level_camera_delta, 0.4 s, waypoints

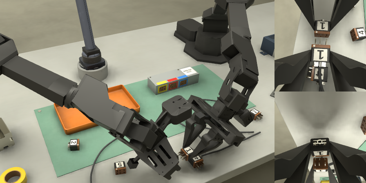R 73 533 469, 48 83 28, -50 -1 87, 24. L 124 524 495, -50 83 -25, -48 -3 87, 24. Camera 577, 0 59 81, 100 0 0

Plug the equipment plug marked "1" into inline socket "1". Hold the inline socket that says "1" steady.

R500500500500500500496 L495508500497501502496
